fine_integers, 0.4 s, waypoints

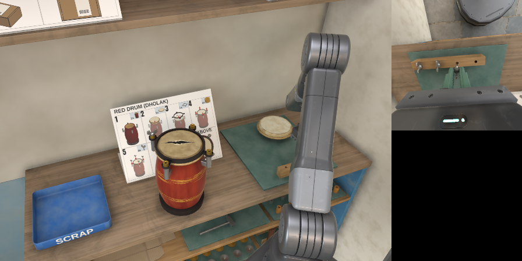R 325 -441 116, 0 0 -100, 33 94 0, 13. Base. Camera -112 510 967, 59 -52 -62, -66 -75 0
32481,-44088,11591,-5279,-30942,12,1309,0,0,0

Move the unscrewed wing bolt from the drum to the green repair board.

32481,-44026,11128,-5269,-30939,0,0,2,4,1
